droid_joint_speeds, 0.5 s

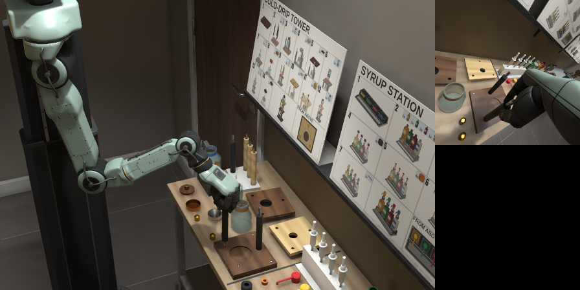R joints -67 5 113 -15 -84 22, 311 461 189, 0 0 -100, 74 68 0, 7, tips 20 37 148, 21 72 150, 8 54 76, -14 52 67. Torso joints 757. Base. Camera 1899 -165 1520, -79 30 -54, 36 93 -1

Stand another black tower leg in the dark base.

[0.00, -0.02, -0.06, 0.00, 0.07, 0.01, 1.00, 0.000, 0.000, 0.000, 0.000, 0.000, 0.000, 0.000, 0.000, 0.000, 0.000, 0.000, 0.000, 0.000, 0.000, 0.000, 0.000]
